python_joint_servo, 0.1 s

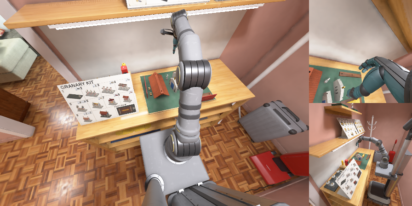R joints 11 27 -4 64 -16 56 31, 598 -160 337, 1 1 -100, 78 -63 0, 59, tips 13 3 105, 18 75 105, 3 75 105. Torso joints 577. Base. Head -15 58. Camera 7 140 715, 51 -14 -85, -26 -97 0
arm.servo_j([0.188, 0.466, -0.065, 1.124, -0.271, 0.971, 0.533])
arm.gripper.move(0.059)
arm.move_thumb(0.013, 0.003, 0.105)
arm.move_index(0.018, 0.075, 0.105)
arm.move_middle(0.003, 0.075, 0.105)
torso.move(0.577)
base.move(0.000, 0.000, 0.000)
head.move(-0.261, 1.011)

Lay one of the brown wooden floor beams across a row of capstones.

base.move(0.000, -0.057, 0.000)
